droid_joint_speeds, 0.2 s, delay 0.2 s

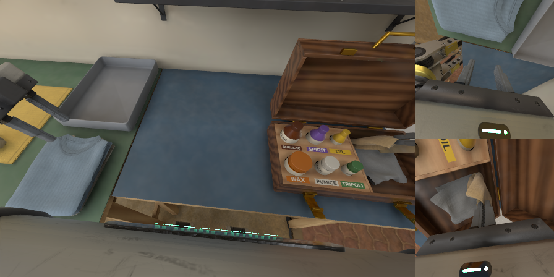R joints 73 103 -92 113 -101 42 -75, 378 -492 114, 50 -1 -87, 87 -1 50, 3. L joints 92 100 -90 121 110 -85 -71, 292 366 189, 0 -34 -94, 100 -1 0, 45. Torso joints 421. Base. Head 5 58. Camera 109 6 480, 53 5 -85, 9 -100 0

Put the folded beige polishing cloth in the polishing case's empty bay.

[-0.03, 0.07, -0.03, 0.07, -0.03, -0.05, 0.01, 0.95, 0.00, 0.00, 0.00, 0.00, 0.00, 0.00, 0.00, 0.59, 0.000, 0.000, 0.000, 0.00, 0.00, 0.00]
